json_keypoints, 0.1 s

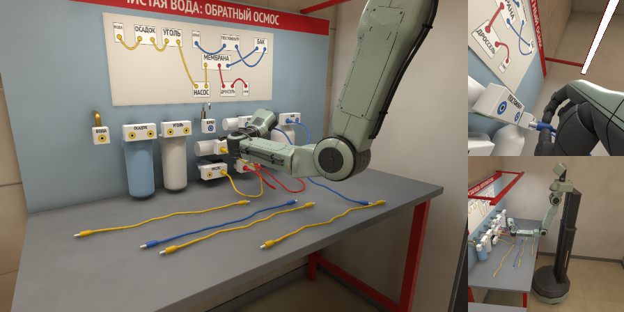R 580 -303 238, 26 -87 -41, -11 -45 89, 1, tips 23 40 129, 28 67 130, 8 54 76, -13 51 67. Base. Camera -41 609 396, 64 -73 -24, -76 -65 -1
{"arm": {"points": [548.1, -198.6, 286.9, 580.7, -298.6, 228.3, 578.4, -308.1, 246.9], "thumb": [22.8, 40.3, 128.6], "index": [28.3, 66.9, 130.3], "middle": [7.8, 53.9, 75.8], "ring": [-13.4, 51.2, 67.5]}, "base": [0.0, 0.0, 0.000]}

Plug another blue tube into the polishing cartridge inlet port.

{"arm": {"points": [556.1, -236.4, 288.6, 579.8, -341.1, 234.0, 577.1, -349.2, 252.1], "thumb": [25.4, 54.3, 122.0], "index": [27.5, 54.5, 123.1], "middle": [7.8, 53.4, 76.2], "ring": [-13.3, 50.8, 67.9]}, "base": [0.1, 0.0, 0.000]}
